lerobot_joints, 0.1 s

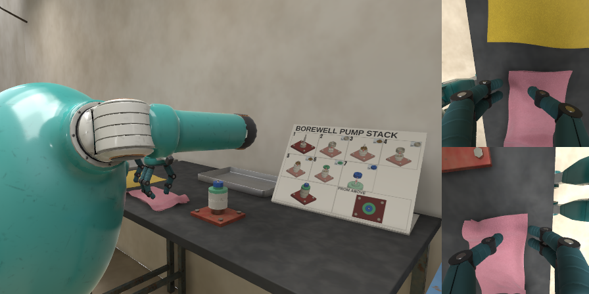R joints 102 27 -70 111 86 -94 -72, 338 57 56, 1 0 -100, -100 5 -1, 40, tips 0 -29 145, 12 28 147, -12 28 146. L joints 85 88 -65 137 -87 82 67, 344 255 57, -1 0 -100, 100 -4 -1, 40, tips 0 29 145, 12 -28 146, -12 -28 146. Torso joints 438. Base. Camera -230 -763 356, 71 68 -15, 69 -72 1
{"right_j1.pos": 101.9, "right_j2.pos": 26.8, "right_j3.pos": -70.4, "right_j4.pos": 111.3, "right_j5.pos": 86.3, "right_j6.pos": -93.6, "right_j7.pos": -71.8, "right_grip.pos": 32, "right_thumb_x.pos": 0.0, "right_thumb_y.pos": -29.1, "right_thumb_z.pos": 145.4, "right_index_x.pos": 11.5, "right_index_y.pos": 28.2, "right_index_z.pos": 146.6, "right_middle_x.pos": -11.5, "right_middle_y.pos": 28.3, "right_middle_z.pos": 146.1, "left_j1.pos": 84.6, "left_j2.pos": 88.2, "left_j3.pos": -65.2, "left_j4.pos": 136.8, "left_j5.pos": -86.9, "left_j6.pos": 82.2, "left_j7.pos": 66.9, "left_grip.pos": 32, "left_thumb_x.pos": 0.0, "left_thumb_y.pos": 29.1, "left_thumb_z.pos": 145.4, "left_index_x.pos": 11.5, "left_index_y.pos": -28.1, "left_index_z.pos": 146.5, "left_middle_x.pos": -11.5, "left_middle_y.pos": -28.2, "left_middle_z.pos": 146.5, "t1.pos": 437.7, "forward.pos": 0.0, "left.pos": 0.0, "turn_left.pos": 0.0}

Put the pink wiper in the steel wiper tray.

{"right_j1.pos": 101.0, "right_j2.pos": 26.7, "right_j3.pos": -71.2, "right_j4.pos": 113.0, "right_j5.pos": 85.1, "right_j6.pos": -93.1, "right_j7.pos": -69.3, "right_grip.pos": 32, "right_thumb_x.pos": 0.0, "right_thumb_y.pos": -29.4, "right_thumb_z.pos": 145.0, "right_index_x.pos": 11.5, "right_index_y.pos": 28.3, "right_index_z.pos": 146.6, "right_middle_x.pos": -11.5, "right_middle_y.pos": 28.4, "right_middle_z.pos": 146.0, "left_j1.pos": 83.2, "left_j2.pos": 88.1, "left_j3.pos": -65.8, "left_j4.pos": 137.4, "left_j5.pos": -88.7, "left_j6.pos": 81.2, "left_j7.pos": 66.4, "left_grip.pos": 32, "left_thumb_x.pos": 0.0, "left_thumb_y.pos": 29.1, "left_thumb_z.pos": 145.0, "left_index_x.pos": 11.5, "left_index_y.pos": -28.2, "left_index_z.pos": 146.4, "left_middle_x.pos": -11.5, "left_middle_y.pos": -28.3, "left_middle_z.pos": 146.4, "t1.pos": 437.7, "forward.pos": -0.1, "left.pos": 0.0, "turn_left.pos": 0.0}
